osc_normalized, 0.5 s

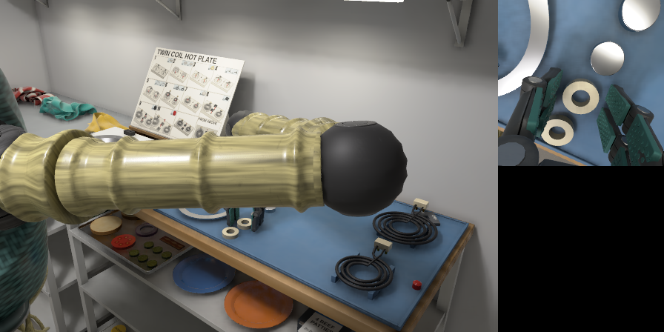R 561 -293 890, 0 0 -100, 26 -97 0, 53. Base. Camera -146 -884 1444, 71 58 -41, 63 -77 0

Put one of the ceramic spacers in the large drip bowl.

[-0.001, -0.001, -0.004, 0.000, 0.000, 0.000, 0.52, 0.000, 0.000, 0.000]
